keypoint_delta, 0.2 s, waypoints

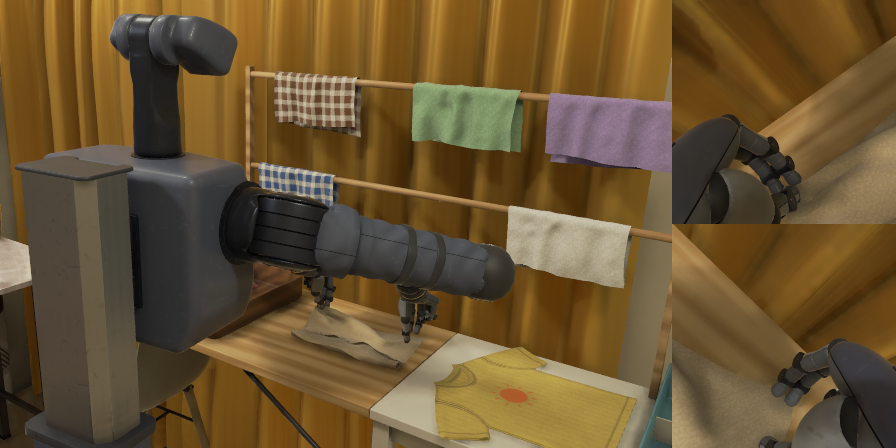R 194 653 1381, 1 100 2, 40 -2 92, 34, tips 15 22 125, 24 72 126, 6 71 125, -10 40 66, -21 39 59. L -12 623 1456, 6 99 11, -50 13 -86, 0, tips 17 -45 122, 23 -58 125, 5 -54 123, -10 -43 56, -22 -42 51. Base. Camera 680, 1 28 96, 100 -4 0

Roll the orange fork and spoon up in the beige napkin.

R501510503503500502498501495t500499500i500500500m500500500r500500500l500500499 L500500500t501487495i498510496m500506497r500500500l501501501 B500500500
